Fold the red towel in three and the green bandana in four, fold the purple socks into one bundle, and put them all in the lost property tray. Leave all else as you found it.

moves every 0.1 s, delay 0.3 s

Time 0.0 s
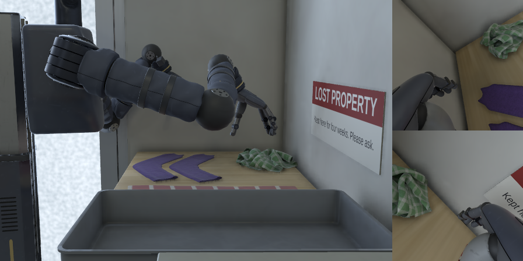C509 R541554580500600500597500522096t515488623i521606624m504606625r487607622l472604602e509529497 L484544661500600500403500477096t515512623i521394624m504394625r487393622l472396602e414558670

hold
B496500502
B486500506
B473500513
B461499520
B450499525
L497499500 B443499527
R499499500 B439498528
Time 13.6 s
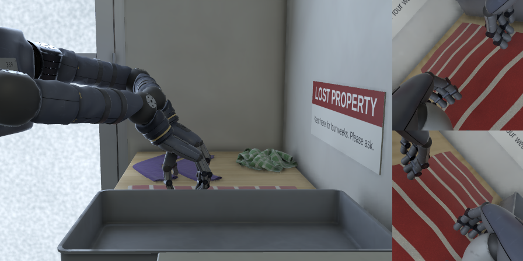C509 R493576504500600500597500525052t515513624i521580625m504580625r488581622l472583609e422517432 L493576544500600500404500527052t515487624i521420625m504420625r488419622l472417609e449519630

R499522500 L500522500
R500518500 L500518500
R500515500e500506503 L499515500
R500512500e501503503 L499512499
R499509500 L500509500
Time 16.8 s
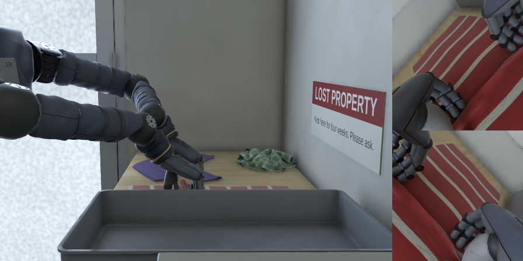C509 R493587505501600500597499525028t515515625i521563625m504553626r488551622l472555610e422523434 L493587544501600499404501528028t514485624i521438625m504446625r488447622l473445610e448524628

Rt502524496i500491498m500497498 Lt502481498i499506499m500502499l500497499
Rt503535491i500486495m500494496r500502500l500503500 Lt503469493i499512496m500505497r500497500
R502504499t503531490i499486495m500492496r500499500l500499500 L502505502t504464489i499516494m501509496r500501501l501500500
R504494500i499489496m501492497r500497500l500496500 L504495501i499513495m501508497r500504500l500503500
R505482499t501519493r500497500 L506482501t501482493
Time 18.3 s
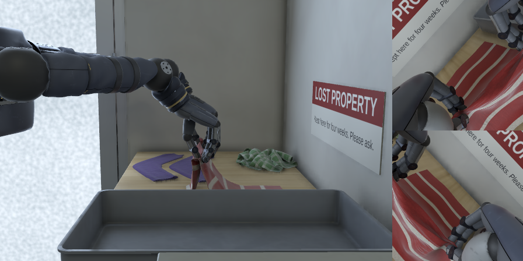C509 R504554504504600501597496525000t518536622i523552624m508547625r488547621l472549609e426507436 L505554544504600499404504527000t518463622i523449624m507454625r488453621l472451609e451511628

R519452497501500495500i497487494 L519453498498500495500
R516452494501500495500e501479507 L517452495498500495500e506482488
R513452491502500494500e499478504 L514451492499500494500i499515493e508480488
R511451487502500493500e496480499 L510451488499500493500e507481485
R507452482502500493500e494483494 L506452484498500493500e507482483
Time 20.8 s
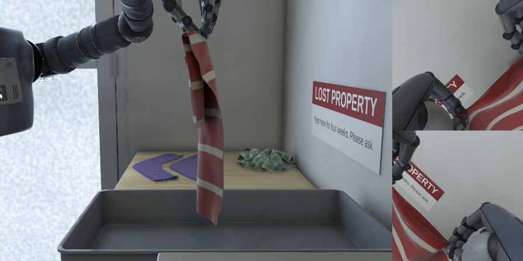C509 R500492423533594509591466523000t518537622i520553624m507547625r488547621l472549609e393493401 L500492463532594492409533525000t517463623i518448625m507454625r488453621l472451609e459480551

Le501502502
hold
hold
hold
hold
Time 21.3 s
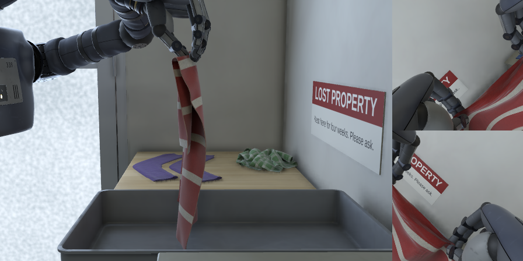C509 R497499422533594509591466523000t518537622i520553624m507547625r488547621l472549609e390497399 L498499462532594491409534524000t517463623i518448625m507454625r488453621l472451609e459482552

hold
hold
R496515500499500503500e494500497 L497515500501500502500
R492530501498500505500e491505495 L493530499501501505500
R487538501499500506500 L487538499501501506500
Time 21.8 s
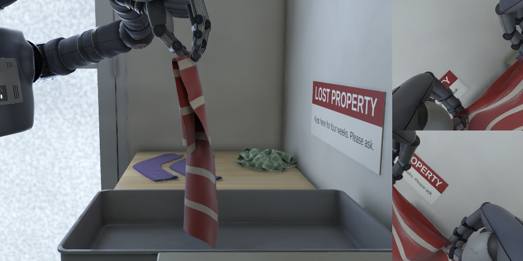C509 R497499422533594509591466523000t518537622i520553624m507547625r488547621l472549609e390496399 L498499462532594491409533525000t517463623i518448625m507454625r488453621l472451609e459482552

R482539500499500506500 L481539499501500505500
R474535500499500504500 L474536500501500504500
R468532501499500503500 L468532501501500503500
R466530501 L466530501501500502500e500511496
R467529501500500502500 L466529500501500502500
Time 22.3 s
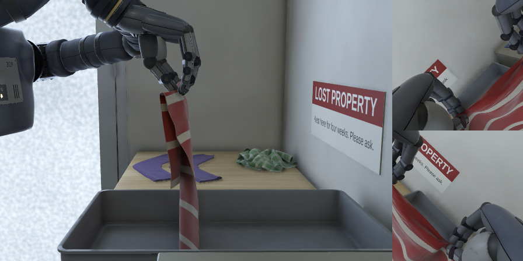C509 R491516422524597506594475524000t518537622i520553624m507547625r488547621l472549609e381502395 L491516462525597493407526526000t517463623i518448625m507454625r488453621l472451609e462491552

R467530501500500502500 L467530500501500502500
R467531501500500503500 L467530501501500503500
R467530500499500503500 L467530501e497504492
R468530500 L468530501501500502500e496499491
R471532501500500502500e472500499 L471532501501500503500e496510492
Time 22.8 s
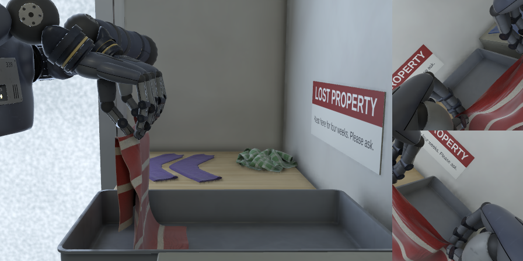C509 R474531422521598505595478524000t518536622i520553624m507547625r488547621l472549609e366506391 L474531462522597494406522526000t517463623i518448625m507454625r488453621l472451609e461497550

R478534501500500503500 L478534500501500503500
R500533500499500504500 L499534500501500504500e500526501
R521534500499499505500 L521534500501500505500e503524509
R533532501499499506500 L534533501502500505500
R536531500499500505500 L536531500502501505500
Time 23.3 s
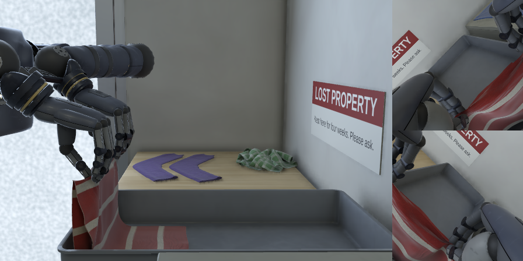C509 R458548422517598504595482524000t518536622i520553624m507547625r488547621l472549609e351507390 L458548462517598495405518526000t517463623i518448625m507454625r488453621l472451609e460503545

R534529500498500504500 L535528500501500504500
R533529500498500504500 L534528500500500504500
R534529500499501504500 L534529500501500504500
R535529500499501504500 L535529500501500504500e498510500
R532527500499500503500 L532527499501500504500
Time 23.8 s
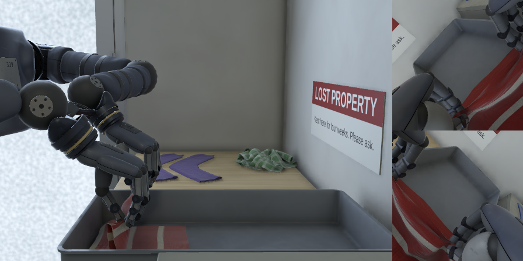C509 R473566422508600502596492525000t518537622i520553624m507547625r488547621l472549609e370514393 L473566462508600498404508527000t517463623i518448625m507454625r488453621l472451609e461513550

R527524499498500503500 L528524499500500503500
R520520499 L522520500
R515516500 L515516500500500500500
R508509500 L508509500500500500500
hold
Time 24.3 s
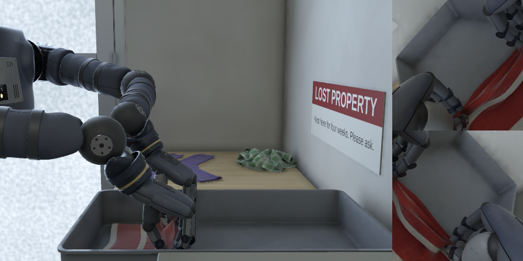C509 R490581422500600500597500525000t518537622i520553624m507547625r488547621l472549609e389521401 L490581462500600500404500527000t517463623i518448625m507454625r488453621l472451609e459520549

hold
R499500500
hold
Rt500521492i500488495r500501500l500501501 Lt501479492i502514494m498506496r500499501l500499501
Rt499509497i501498498m497503499r499508501l498508502 Lt499491497i502503498m497496499r499491502l498492502
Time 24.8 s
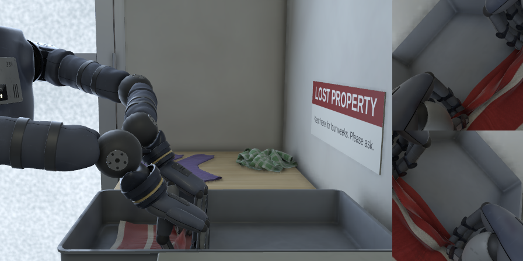C509 R494585422500600500597500525000t518537622i520553624m507547625r488547621l472549609e394524405 L494585462500600500404500527000t517463623i518448625m507454625r488453621l472451609e458522548

R500499500t498490501i500509500m498518501r499519501l498519502 L500499500t497510502i501485501m499480502r499477502l498480502
Rt497480502i501521501m498525501r499527501l500526500 Lt496521502i499480501m499468503r500475501l500474500
R501495500t498478502i500519501m499523500r500521500l501518499 L500495500t497522502i500483500m500475501r501478499
R500486500t499488501i500515501m499514500r501511499l502508499e500491497 L500487500t499513500i501487500m500488498r501490498l502491499
R500476500r501504499l502506499e499485495 L500477500t500504500l501495499
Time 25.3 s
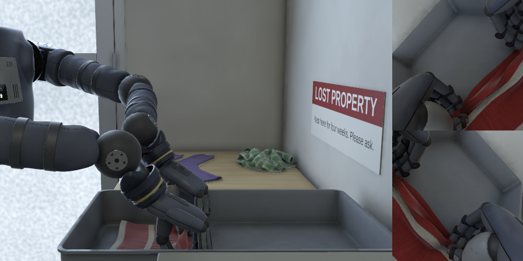C509 R494585422500600500597500525009t517534623i521558624m505558625r487560622l470562611e394524405 L495585462500600500404500527010t516466623i520440625m504441626r486437624l470437611e458522548

R500467501i500503500 L499466500
R499461501 L499460500i500499500
R500459500 L500459500
R500461500 L500462500
R500466501 L500466500
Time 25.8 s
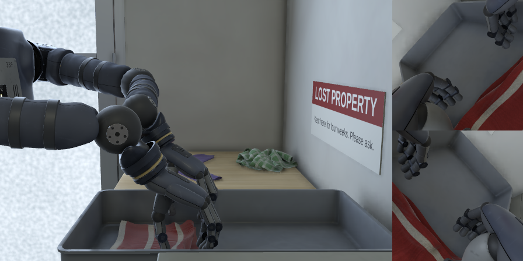C509 R494572422500600499597500525045t515517624i521577625m504577626r487577622l473579610e393517402 L495571462500600500404500527045t515483625i521423626m504423625r488423622l472420609e460516549

R500471500 L500471500
R500476500 L500477500
R500482500 L500483500
R500491500 L500490500
L500497500
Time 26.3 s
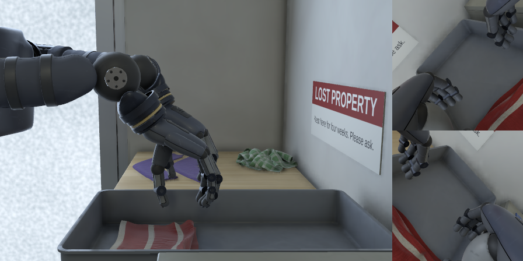C509 R494555422500600500597500525045t515517624i521577625m504577626r487577622l473580610e393512401 L495555462500600500404500527045t515483625i521423626m504423625r488423622l472420609e461509550

hold
hold
R495500508t500497500i500504500m500504499r500504500l500503500 L505500515t500494500i500505500m500505500r500505500l500504500
R489499516 L511499530e510499531
R486499522t500497500 L515499542t500499500i500501500m499500500l500505500e512498541
R485498525 L517499547t501494499i500504499m500501500r500502500e511497544
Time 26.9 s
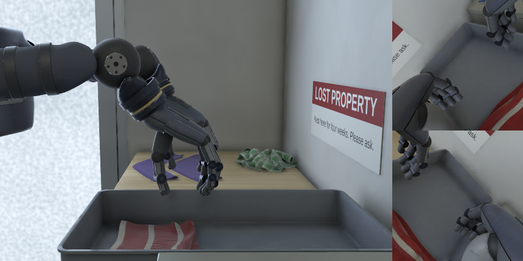C509 R494552422500600500597500525045t515517624i521577625m504577626r487577622l473580610e393510401 L495552462500600500404500527045t515483625i521423626m504423625r488423622l472420609e462507550

R483499526e491497495 L518499549t500500499i500501500m499500500
R483498526 L518499548t500496499i500503499m500502499
R481499529 L517501549t500501500i500499500m500502500
R479501531 L517504549
R482500528500497500500 L517505549501503500500i500499501
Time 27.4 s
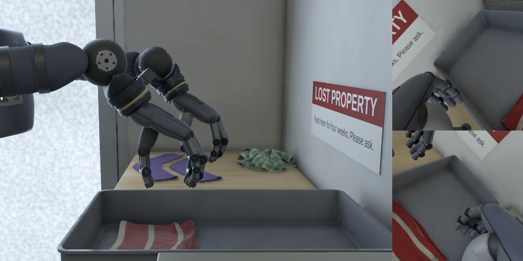C509 R486551435500600499597500525052t515513624i521581625m504581625r487581622l473582610e388508399 L504551486500600500404500527034t515477624i521429625m504427625r488428622l472426609e467506576

R485501523501495501500 L517507548502506500500
R486501521501494501500 L518508547502507500500
R486501521500494500500 L518510547502507500500
R486501522500495500500 L517511548502507500500e488502538
R485501523500495500500 L517511548501507500500e487499536
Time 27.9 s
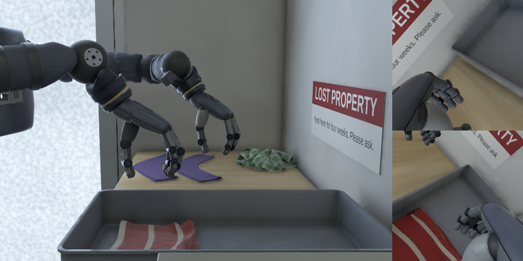C509 R477551448500600500596500528052t515513624i521581625m504581625r487581622l473582610e386509398 L512553510500600501405500531034t515477624i521428626m504429625r488428622l472426609e466508596

R485501523500494500500 L517511547501507500500
R485501523500494500500e501498500 L517511547502507500500
R484501524501495500500 L517511547502507500500
R484502524501495501500 L517512547502507500500
R485502524500495501500 L517511545501507500500
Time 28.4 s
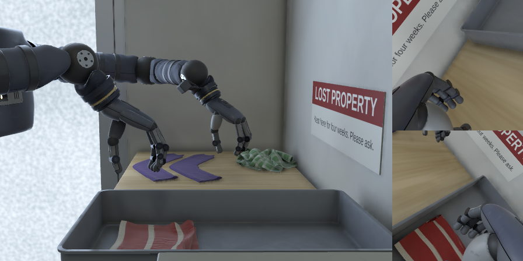C509 R469552460500600500592500538052t515513624i521581625m504581625r487581622l473582610e386510398 L521559536501600504410499544033t515477624i521429626m504429625r488428622l472426609e459509616

R486501522500495500500 L516510542501506500500
R487501519500495500500 L513509537502505500500
R489501516500496500500 L511508532502505499500
R491501513500497500500 L509506525501504499500
R493501510500498500500 L507504520501503500500
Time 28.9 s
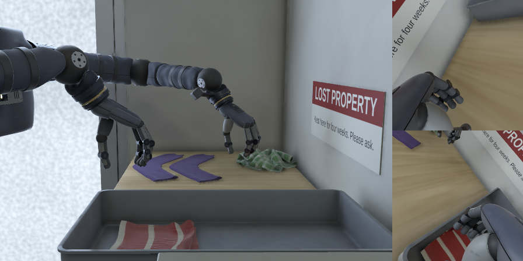C509 R461553473500600500588500547052t515513624i521581625m504581625r487581622l473582610e389510399 L530565561501600506416497555033t515477624i521429626m504429625r488428622l472426609e452511627

R496500506 L504503511
hold
hold
hold
L500499500
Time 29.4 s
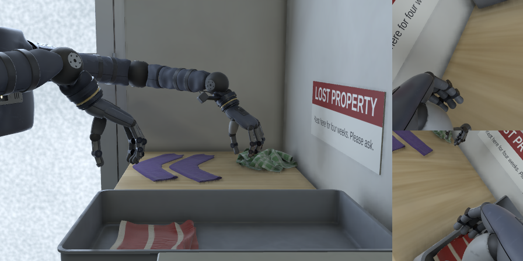C509 R456553479500600500586500551052t515513624i521581625m504581625r487581622l473582610e391510400 L535569574502600508420496560033t515477624i521429626m504429625r488428622l472426609e450513630

hold
B503500502
B514500509
B528500519
B542501529
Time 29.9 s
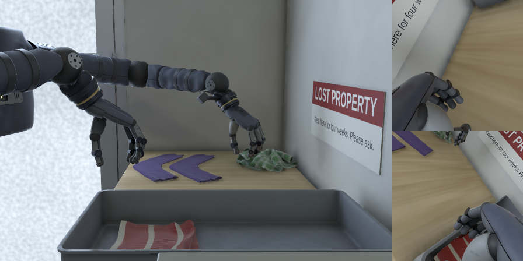C509 R457553479500600500586500551052t515513624i521581625m504581625r487581622l473582610e391510400 L535568574502600509420497560033t515477624i521429626m504429625r488428622l472426609e450513630

R506503500 L504505501 B551502536
R504502501500499501500 B558502539
B560502538
B557502537
B551502535
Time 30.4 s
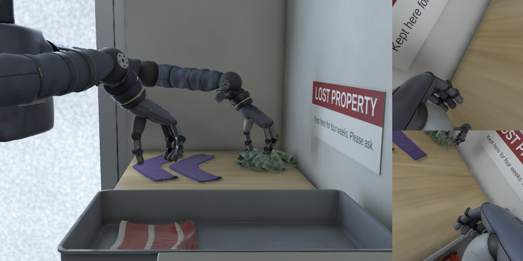C509 R481553484500600500580500559052t515513624i521581625m504581625r487581622l473582610e417510399 L549569587501600509415496552033t515477624i521429626m504429625r488428622l472426609e457513634

B541501528
B529501518
R496498499 L498497499 B514500509
L497496498
hold
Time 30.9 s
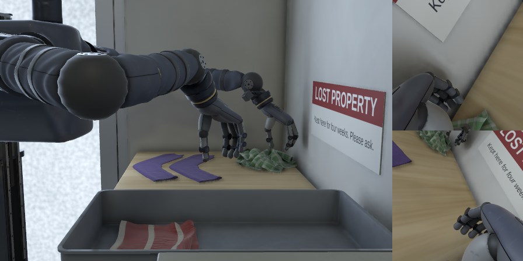C509 R513554495499600500572501569052t515513624i521581625m504581625r487581622l473582610e463510403 L568569605500600509409496541033t515477624i521429626m504429625r488428622l472426609e471513640

hold
hold
hold
hold
hold
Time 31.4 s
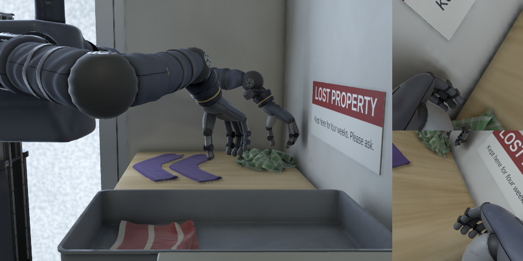C509 R513553495500600500571500570052t515513624i521581625m504581625r487581622l473582610e468510403 L568568605500600509409497540033t515477624i521429626m504429625r488428622l472426609e473513641

hold
hold
L499515501
L497528503
L496530504
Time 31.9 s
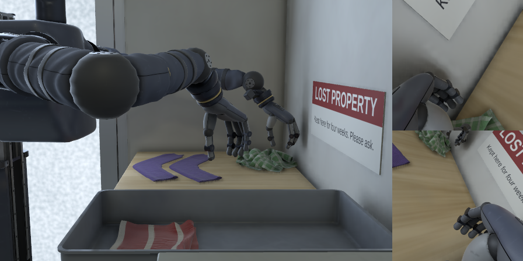C509 R514553495500600500571500570052t515513624i521581625m504581625r487581622l473582610e468510403 L568568606500600509408496540033t515477624i521429626m504429625r488428622l472426609e473513641

L497525503
L498521501
L499516500
L500510500
L500506501
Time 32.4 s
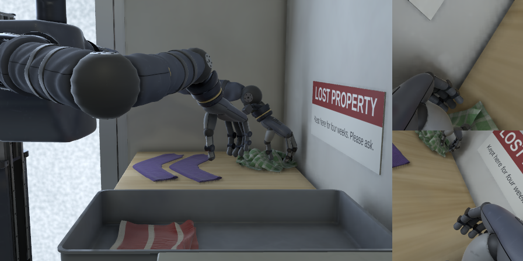C509 R514553496500600500571500570052t515513624i521581625m504581625r487581622l473582610e468510403 L567581607500600509408496540033t515477624i521429626m504429625r488428622l472426609e472517641

hold
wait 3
Lt500497501i500506500m500504500r500504500l501504500
Li500507500m500505500r500505500l501505500
Lt500496500i500507499m500505500r500505500l500505500
Lt500494500i500507500m500505500r500505500l500505500
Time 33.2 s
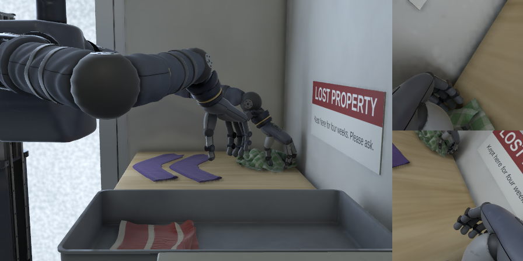C509 R514553495500600500571500570052t515513624i521581625m504581625r487581622l473582610e468510403 L567585607500600509408496540033t515477624i521429626m504429625r488428622l472426609e472519640

Li500506500m500505500r500505500l500505500
Lt500495500i500505500m500505500r500505500l500506500
Lt500495500i500506500m500505500r500505500l500506500
Lt500495500i500506500m500505500r500505500l500506500
Lt500495500i500506500m500505500r500505500l500506500
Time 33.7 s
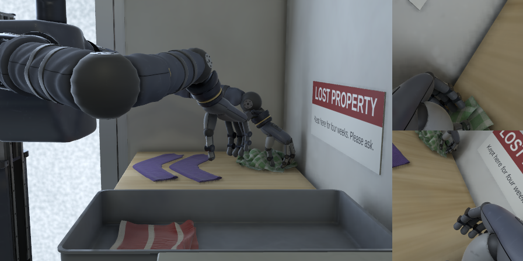C509 R514553496500600500571500570052t515513624i521581625m504581625r487581622l473582610e468510403 L567585607500600509408496540018t515471625i521439626m504437625r488436622l472434609e472519640

Lt500495500i500507499m500505500r500505500l500506500
Lt499494500i500507499m500505500r500505500l500506500
Lt499494500m500505500r500505500l500506500
Lt500492500m500506500r500505500l500505500
Lt501494499m500506500r500505500
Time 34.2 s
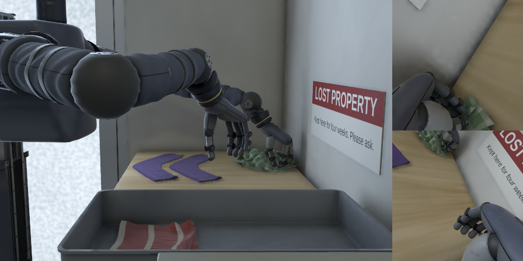C509 R514553496500600500571500570052t515513624i521581625m504581625r487581622l473582610e468510403 L567585607500600509408496540002t516463625i521448626m504445625r488444622l472444610e472519640

Lt502488496i499505498m500503498r500504500
Lt503474491i498511495m501507496
Lt504465485i498515493m501509495
Lt505464484i498515493m501511495
L499499499
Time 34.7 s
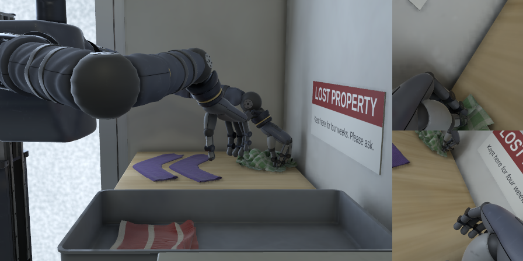C509 R514553496500600500571500570052t515513624i521581625m504581625r487581622l473582610e468510403 L567585607500600509408496540000t514461626i521453624m504451626r487452622l472451610e472519640

L499490498
L499479496
L498469491
L496465484e500485503
L494467476
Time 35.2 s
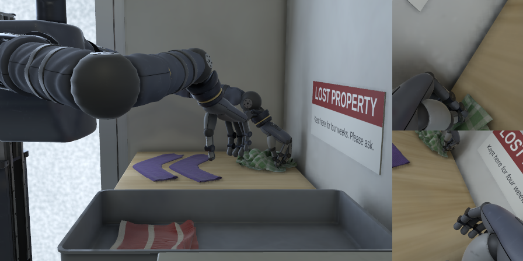C509 R514553496500600500571501570052t515513624i521581625m504581625r487581622l473582610e468510403 L567584607500600509409496540000t512456625i522454624m502449627r488453622l472451610e472518640

L492472470
L491477465
L491481463
L492485461
L492489460
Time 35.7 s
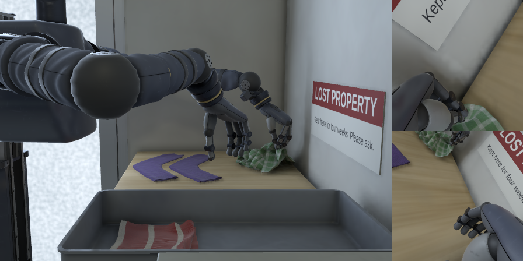C509 R514553495500600500571501570052t515513624i521581625m504581625r487581622l473582610e468511403 L564567597500600509408497540000t512456625i522454624m502449627r488453622l472451610e473512641

L493494458e515497486
L493498458e516498484
L493501458e517499482
L493504460
L498511467
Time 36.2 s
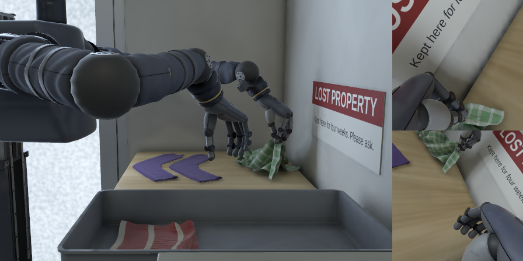C509 R514553496500600500571500570052t515513624i521581625m504581625r487581622l473582610e468510403 L560560573500600509408497540000t512456625i522454624m502449627r488453622l472451610e481510634

L502521477
L506531494
L509535508
L510532514
L510527514
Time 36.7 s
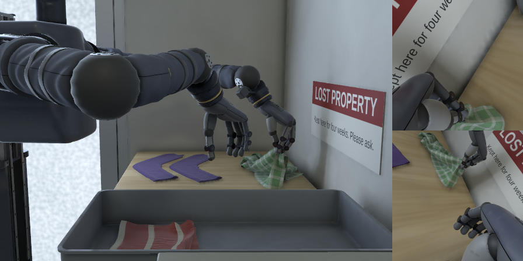C509 R514553495500600500571500570052t515513624i521581625m504581625r487581622l473582610e468511403 L559566556500600509408496540000t512456625i522454624m502449627r488453622l472451610e487515625

L508521512
L506516509
L503509505
hold
hold
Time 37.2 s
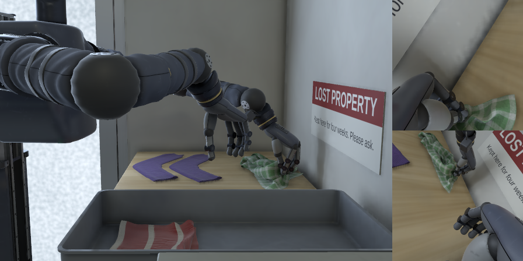C509 R514553496500600500571500570052t515513624i521581625m504581625r487581622l473582610e468511403 L563581562500600509408496540000t512456625i522454624m502449627r488453622l472451610e486520625

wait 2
Lt506469486i497514493m503511494
L500499500t505482493i499504498m502502497r499492501l498494501
L500498500t503509500i500485502m501485500r499476502l498478502
L500496500t502528501i500470501m501474499r498467501l500471500
L500487500t502532500i500476500m502477499r500478499l502476498
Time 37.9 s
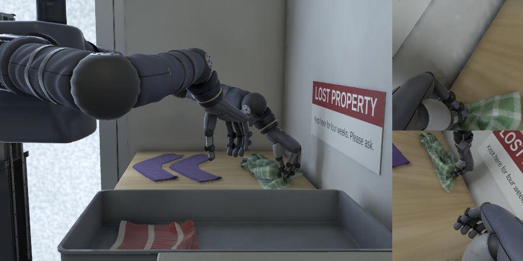C509 R514553495500600500571500570052t515513624i521581625m504581625r487581622l473582610e468511403 L564583563500600509408496540000t512455625i522453625m502448627r487452622l472450610e486521625

L499476499t500524499i499482499m501488498r502492498e501486503
L496467496500502500500t500510499i499492499m501494499r502497498l501494499
L493465492499505500500m500497500
L490477490498510501500l501499500
L489492489497515501500
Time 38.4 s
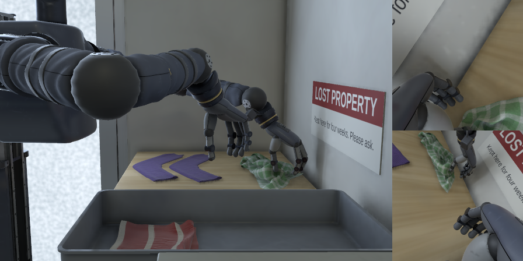C509 R514553496500600500571501570052t515513624i521581625m504581625r487581622l473582610e468511403 L564577563500600509408497540045t515484625i522424626m504423625r487422622l472420610e486518626

L487502487496517501500
L486505486496517501500
L487505487497515501500
L489504489498512501500
L491504490498510501500
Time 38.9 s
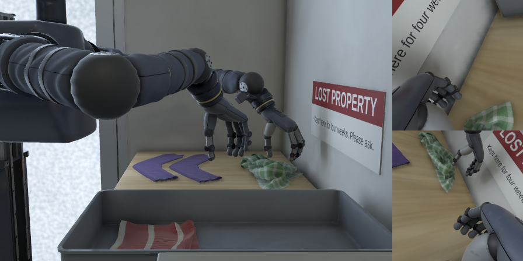C509 R514553496500600500571501570052t515513624i521581625m504581625r487581622l473582610e468511403 L558568556501600504421498561052t515487625i521420625m504420625r488419621l473417609e484515629

L493503492498508500500
L496502496499504500500
hold
hold
hold
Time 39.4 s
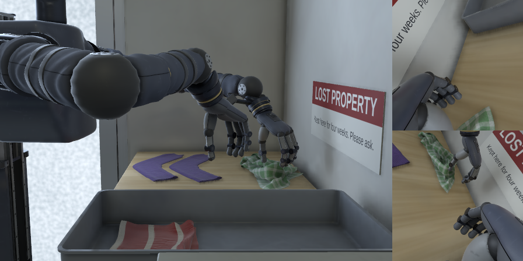C509 R514553495500600500571500570052t515513624i521581625m504581625r487581622l473582610e468511403 L553570551500600500434500575052t515487625i521420625m504420625r488419621l473417609e484517629

L498513501500507500500
L495525501500514500500
L494528501500516500500
L495524501500516500500e500510496
L495520501499517500500e501508495
L495517501500516500500
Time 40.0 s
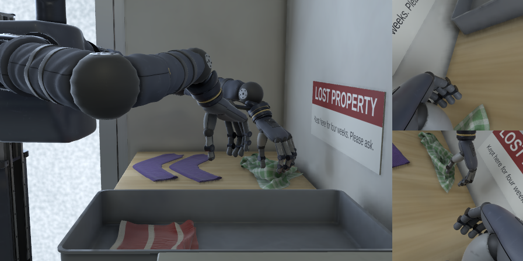C509 R514553495500600500571500570052t515513624i521581625m504581625r487581622l473582610e468511403 L552576551500600500443500582052t515487625i521420625m504420625r488419621l473417609e484520628

L496514501500509500500
L499511501500503500500
L500507501
L499505500
Lt500499500
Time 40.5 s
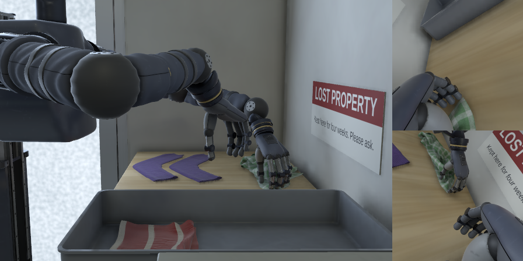C509 R514553495500600500571500570052t515513624i521581625m504581625r487581622l473582610e468510403 L549586551500600500466500594052t515487625i521420625m504420625r488419621l473417609e484525626

hold
hold
Lt501494500i500505500m500505500r500505500l500504500
hold
Li500505500m500505500r500505500l500504500
L500505501i500505500m500505500r500505500l500504500
